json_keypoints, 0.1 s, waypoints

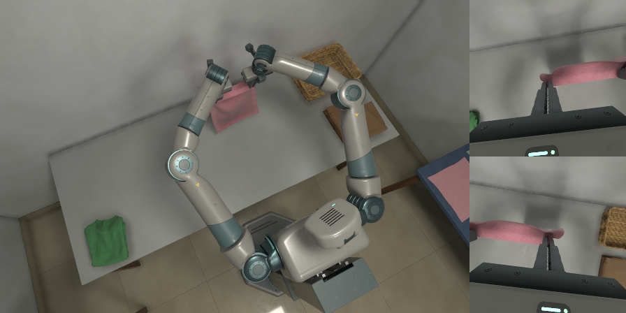R 764 -93 457, 23 0 -97, 1 -100 0, 4. L 756 102 458, 23 0 -97, 0 -100 0, 4. Base. Camera 149 310 1519, 29 -16 -94, -42 -91 3
{"right": {"points": [736.5, -92.9, 574.2, 763.9, -80.6, 457.4, 764.0, -104.5, 457.4]}, "left": {"points": [728.9, 101.6, 574.8, 756.2, 89.8, 457.9, 756.2, 113.8, 458.0]}, "base": [0.0, 0.0, 0.000]}

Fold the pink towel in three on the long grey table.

{"right": {"points": [736.2, -92.5, 572.5, 763.7, -82.0, 455.7, 763.8, -102.0, 455.7]}, "left": {"points": [729.2, 102.3, 573.4, 756.5, 92.5, 456.5, 756.5, 112.5, 456.5]}, "base": [0.2, 0.3, 0.000]}
